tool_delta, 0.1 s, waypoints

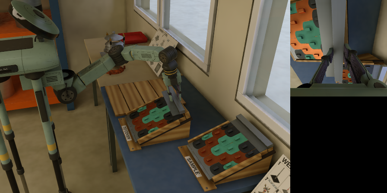R 154 744 1269, 19 98 5, 96 -20 17, 27. Base. Camera 942, 0 50 86, 100 0 0

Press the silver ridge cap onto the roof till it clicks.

R530515507500501489473 B500500500
